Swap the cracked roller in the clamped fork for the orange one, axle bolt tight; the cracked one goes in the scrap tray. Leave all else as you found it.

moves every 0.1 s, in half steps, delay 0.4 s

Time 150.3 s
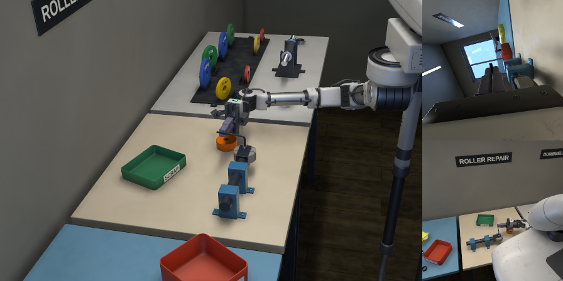C531 R497711613463499407500600499005e609709667

R503502492501498502500
R507502497501498502500
R505502502501496502500
R502502504
R497502503503496501500
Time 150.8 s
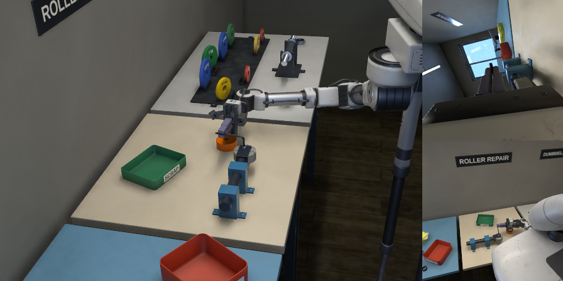C531 R496711612464500407501600499005e608709667

R494502501503496501500
R494506496501492502500
R496508491501490502500
R499508492501490502500
R499502492503490501500
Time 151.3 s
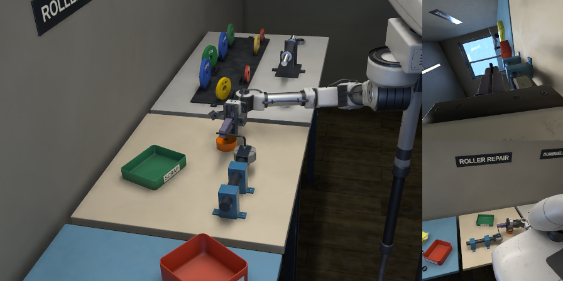C531 R496711612467500406501600499005e607709667

R499500492500490500500
R499500492501490502500
R498502496500498500500
R501502502500506500500
hold
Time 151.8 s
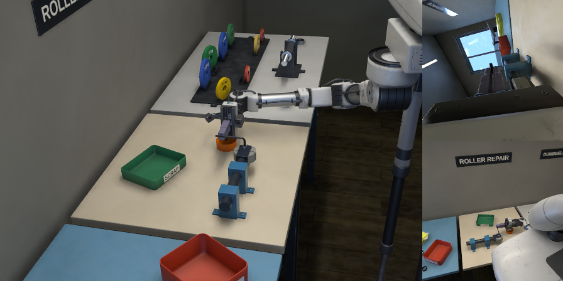C531 R496712611475500403501600500005e602708666

hold
hold
R500500496501498502500
R499500492501494502500
R498500490500492500500
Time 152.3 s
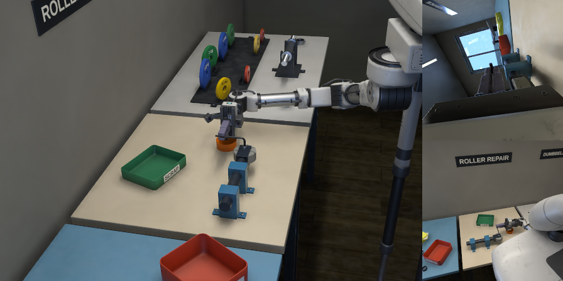C531 R496712611475499403501600499005e601708666

R498502490500492500500
R500502489500494500500
R499502487500492500500
R497502484502490499500
R498502481502488499500
R498502479500486500500
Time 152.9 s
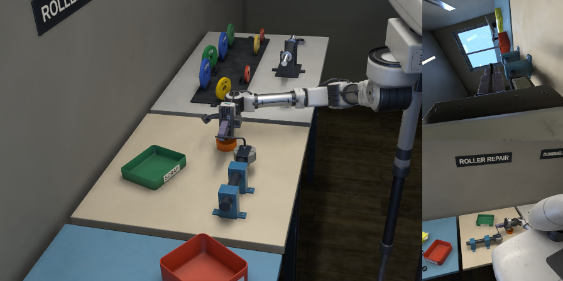C531 R496712610479499402501600499005e598708666

R499502478500486500500
R498502479
hold
hold
R499502477500486500500
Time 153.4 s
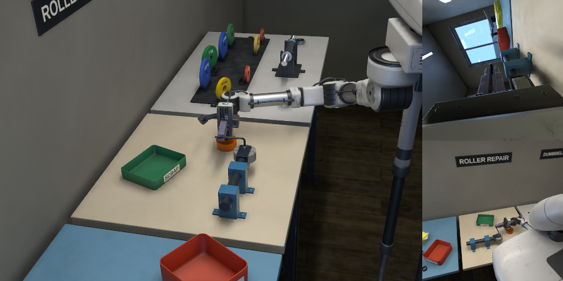C531 R496712609486500401500600500005e594707666

R500502470500474500500
R501502467502466499500
R503502466502468499500
R504502468500468500500
R504502470500468500500
